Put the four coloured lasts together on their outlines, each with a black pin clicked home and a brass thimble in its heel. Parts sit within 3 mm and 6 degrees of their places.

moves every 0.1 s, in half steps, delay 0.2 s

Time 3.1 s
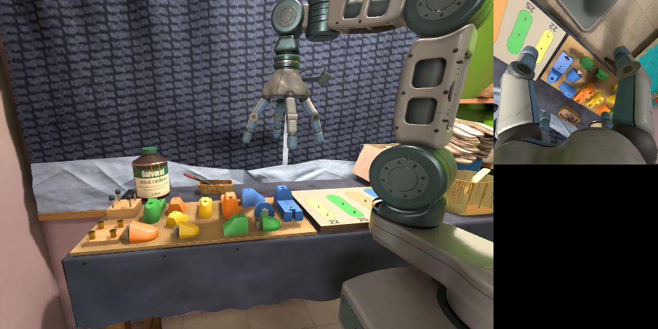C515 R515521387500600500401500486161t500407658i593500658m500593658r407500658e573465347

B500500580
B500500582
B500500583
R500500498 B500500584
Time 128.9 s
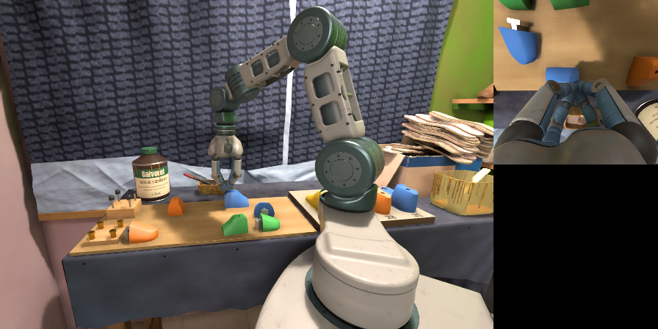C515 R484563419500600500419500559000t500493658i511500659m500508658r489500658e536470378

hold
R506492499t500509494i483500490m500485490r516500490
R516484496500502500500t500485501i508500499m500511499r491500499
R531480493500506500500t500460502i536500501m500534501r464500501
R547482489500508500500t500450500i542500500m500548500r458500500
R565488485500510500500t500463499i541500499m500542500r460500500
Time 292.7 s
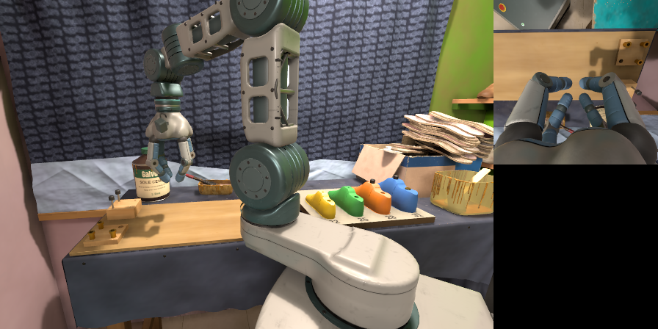C515 R447547388500600500419501559026t500478657i522500657m500522657r478500657e504465349

R421554440
R432566445
R445572454
R458572464
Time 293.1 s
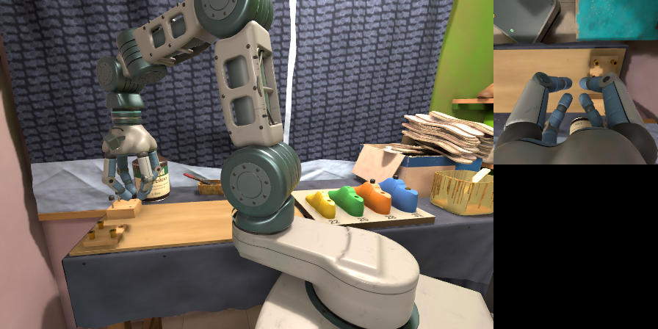C515 R430556375501600500419501559026t500478657i522500657m500522657r478500657e490468348

R476562478
R489548489
R498530498
R500518500
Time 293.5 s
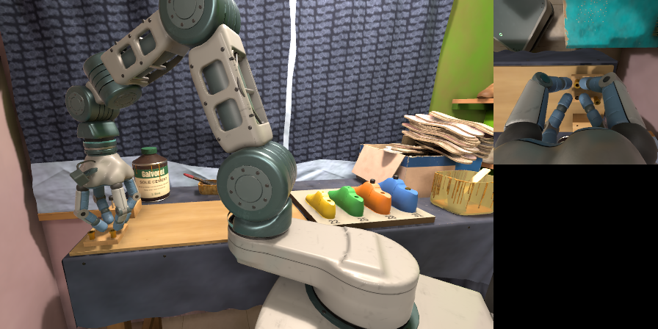C515 R422571368500600500419500559026t500478657i522500657m500522657r478500657e481470348

hold
hold
hold
R502500502
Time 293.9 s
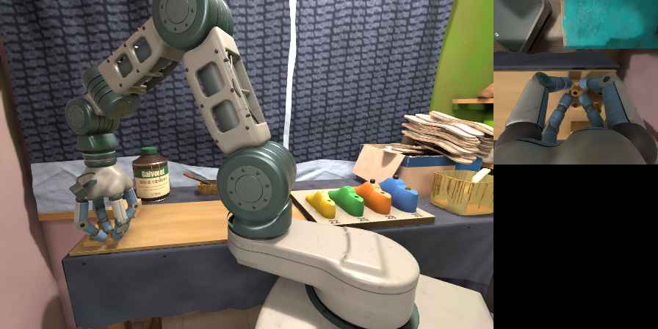C515 R422573368500600500419500559026t500478657i522500657m500522657r478500657e480471348

Rt500504500i495500500m500495500r505500500
hold
Rt500505500i495500500m500495500r505500500
Rt500505500i495500500m500495500r505500500
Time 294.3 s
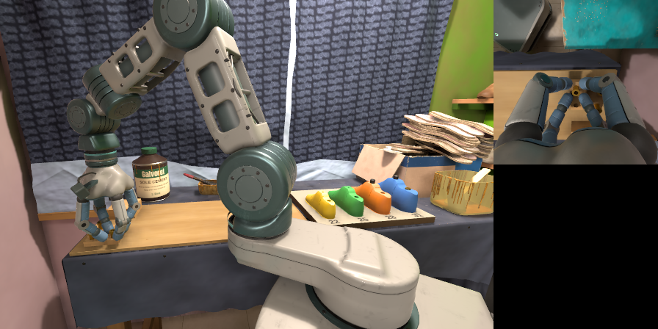C515 R422573368500600500419500559019t500481657i519500658m500519657r481500657e480471348

Rt500505500i495500500m500495500r505500500
Rt500505500i495500500m500495500r505500500
Rt500501499i499500499m500499499r501500499
Rt500504497i492500495m500492495r508500495
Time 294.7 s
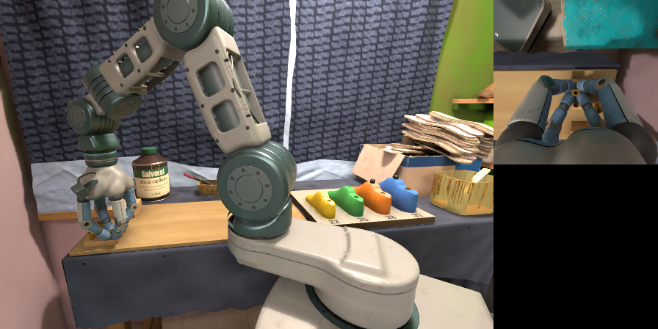C515 R422573368500600500419500559012t500485658i515500658m500515658r485500658e480471348

Rt500509494i485500491m500485491r514500491
Rt500511494i482500490m500482490r518500490
hold
Rm500485492r515500492
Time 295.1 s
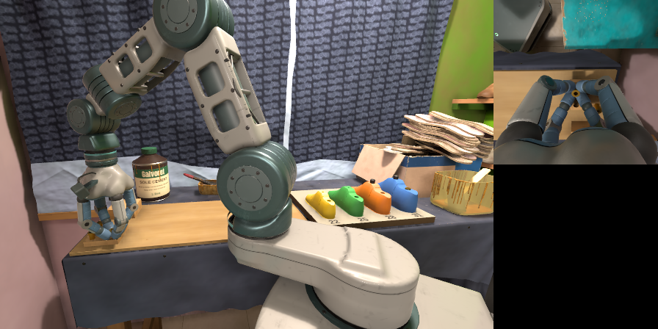C515 R422573368500600500419500559006t500487656i512500656m500512656r488500656e480471348

hold
hold
R502488502
R507472507
R518450522
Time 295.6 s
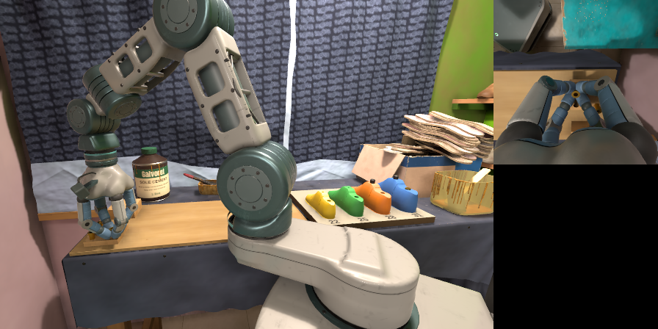C515 R422573368500600500419500559006t500487656i512500656m500512656r488500656e481471348

R532434537
R545428550
R556432558
R565444568
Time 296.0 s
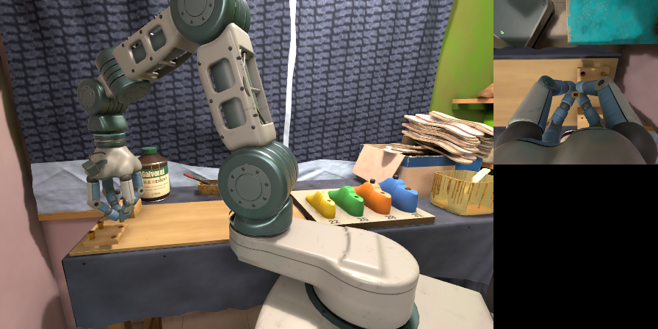C515 R428560375499600500419500559006t500487656i512500656m500512656r488500656e490468349

R574456571500498498500
R580468570
R582478570
R586490567
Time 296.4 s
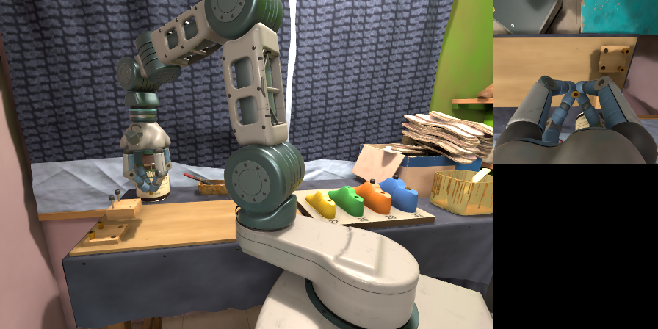C515 R445550391500600500419500558006t500487656i512500656m500512656r488500656e502466352

R589496565
R591500561
R593500559
R596500556
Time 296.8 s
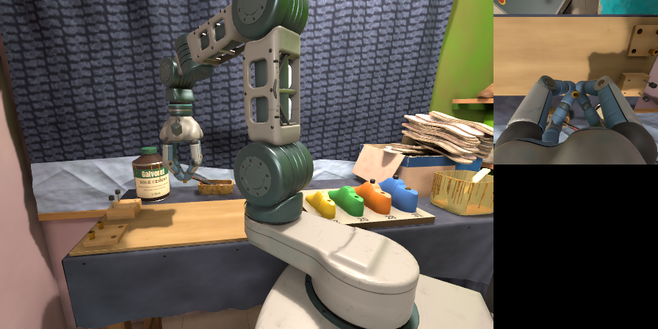C515 R464549405500600500419500558006t500487656i512500656m500512656r488500656e512465354

R600500552
R601500546
R601500540
R604500535
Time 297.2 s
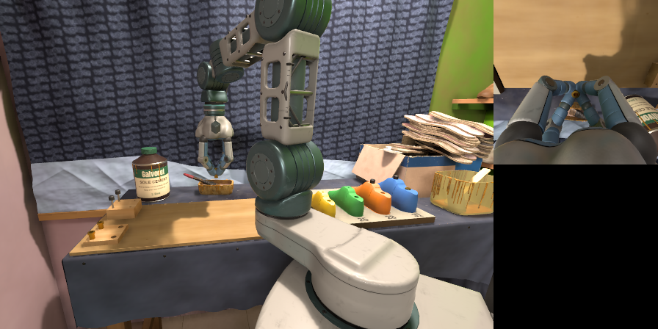C515 R485549415500600500419500558006t500487656i512500656m500512656r488500656e520465356

R606500531
R607500525
R607498521
R608500515
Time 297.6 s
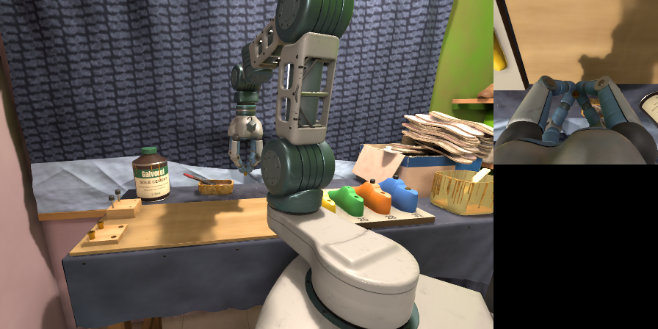C515 R505549421500600500419500558006t500487656i512500656m500512656r488500656e529465355

R610500511e542502494
R611500504
R611498500
R610500494
